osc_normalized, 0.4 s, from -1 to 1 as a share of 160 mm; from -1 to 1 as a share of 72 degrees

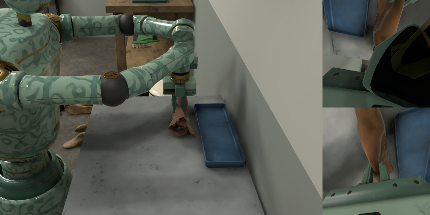R 616 -8 73, 0 0 -100, 100 2 0, 17. L 631 131 103, 0 0 -100, -100 -2 0, 3. Base. Camera 568 -981 704, -1 84 -54, 100 2 0

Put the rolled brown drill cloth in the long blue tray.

[0.035, -0.153, 0.030, -0.001, -0.057, 0.007, 0.81, 0.010, -0.157, 0.033, -0.001, -0.065, 0.007, 0.95, 0.000, 0.000, 0.000]
